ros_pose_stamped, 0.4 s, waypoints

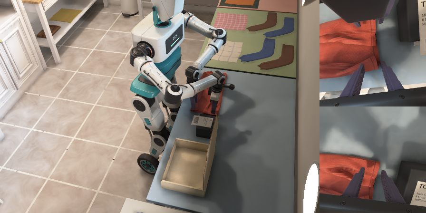R 446 -76 53, -6 5 -100, 23 -97 -6, 46. L 323 -97 56, 3 8 -100, 23 -97 -7, 47. Base. Camera 959 -1413 1452, -41 60 -69, 86 51 -7
right_pose: {position: {x: 0.4459, y: -0.0762, z: 0.0528}, orientation: {x: -0.993, y: -0.116, z: 0.027, w: 0.028}}
right_gripper: {position: 0.0460}
left_pose: {position: {x: 0.3232, y: -0.0968, z: 0.0563}, orientation: {x: -0.993, y: -0.114, z: -0.019, w: 0.036}}
left_gripper: {position: 0.0468}
base: {forward: 0.0000, left: 0.0000, turn_left: 0.000}

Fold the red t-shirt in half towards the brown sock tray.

right_pose: {position: {x: 0.4457, y: -0.0763, z: 0.0170}, orientation: {x: -0.992, y: -0.116, z: 0.027, w: 0.037}}
left_pose: {position: {x: 0.3245, y: -0.1008, z: 0.0172}, orientation: {x: -0.993, y: -0.114, z: -0.017, w: 0.041}}
